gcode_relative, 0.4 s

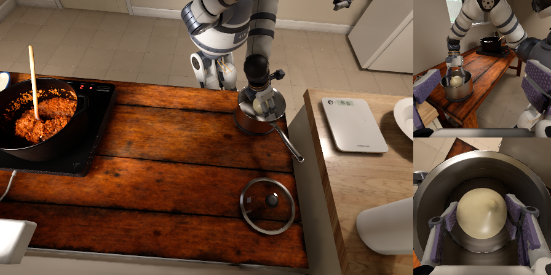R 407 -212 88, 11 40 -91, 96 -29 -1, 70. L 308 112 321, -20 -98 -7, -98 21 -7, 120. Camera 624 -725 696, -35 36 -87, 66 75 5

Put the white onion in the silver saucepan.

T1 G91 G1 X-0.2 Y1.2 Z-26.1 A-0.2 B-0.2 C0.1 S84.9
